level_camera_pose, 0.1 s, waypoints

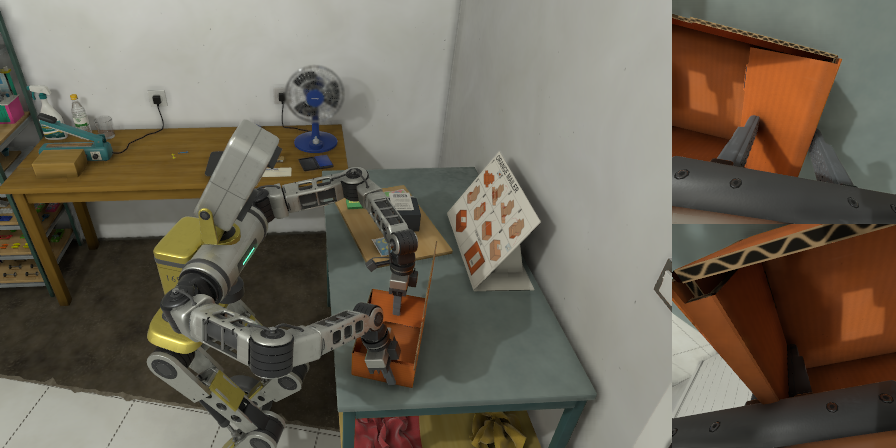R 143 1108 856, 32 94 -11, 27 2 96, 10. L 179 1060 1074, 0 100 -8, 26 8 96, 57. Base. Camera 1131, 0 59 81, 100 0 0
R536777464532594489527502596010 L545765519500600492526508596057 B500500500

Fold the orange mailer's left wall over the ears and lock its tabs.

R536779464536592485528505596000 L546768519506600497526501597057
